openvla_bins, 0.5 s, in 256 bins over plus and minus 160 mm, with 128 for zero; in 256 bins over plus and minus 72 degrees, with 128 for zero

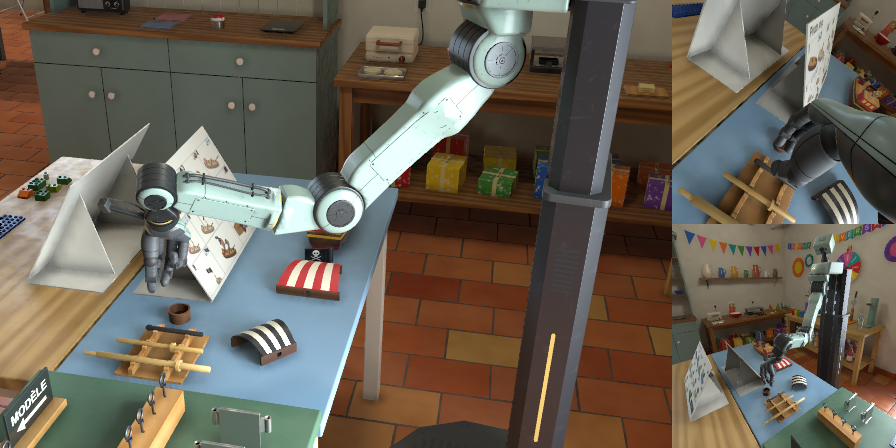R -367 114 1588, -16 95 27, 11 -26 96, 24, tips 20 35 149, 30 78 149, 8 77 150, -13 49 80. Base. Camera 963, 1 -89 -45

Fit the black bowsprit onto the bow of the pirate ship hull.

150 166 143 121 138 121 54 128 128 128 128 128 128 128 128 128 128 128 128 128 128 128
